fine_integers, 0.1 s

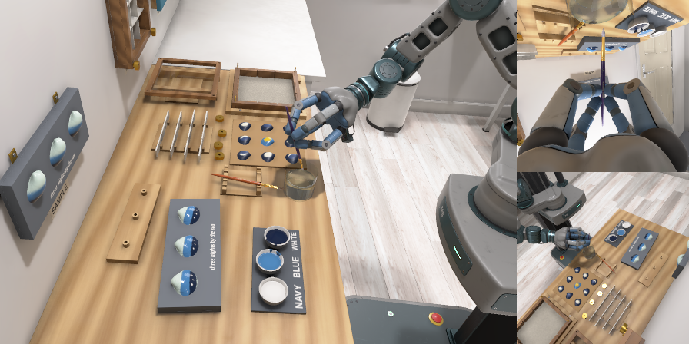R 494 -115 165, 73 61 -29, -19 59 78, 11, tips 0 -15 157, 15 0 157, 0 16 156, -16 0 156. Base. Camera 563 620 670, 1 -77 -64, -99 -7 8
49448,-11480,16489,2616,20112,11059,1144,0,-1481,15661,1547,0,15670,0,1563,15645,-1551,0,15649,0,0,0

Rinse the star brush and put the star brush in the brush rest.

50123,-11381,13673,2625,20111,11071,0,0,-1135,15464,935,-200,15376,-100,1069,15452,-1050,-200,15432,6,0,0
